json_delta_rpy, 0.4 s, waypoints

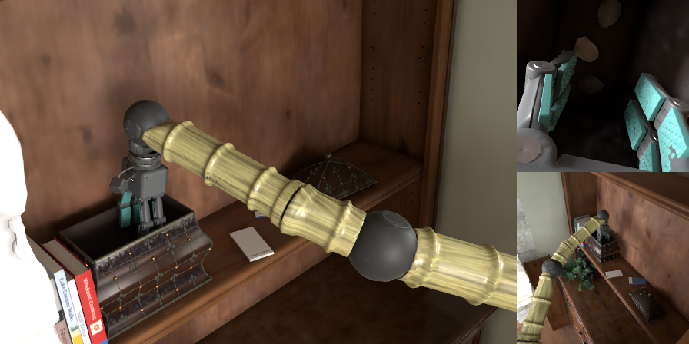R 1010 -366 1448, 20 2 -98, 68 -72 12, 60. Camera 680 649 2121, 7 -87 -48, -100 -5 -6

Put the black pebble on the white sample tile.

{"arm": {"position": {"x": -10.8, "y": -23.6, "z": -112.6}, "rotation": {"roll": -2.7, "pitch": 9.6, "yaw": 0.1}}}
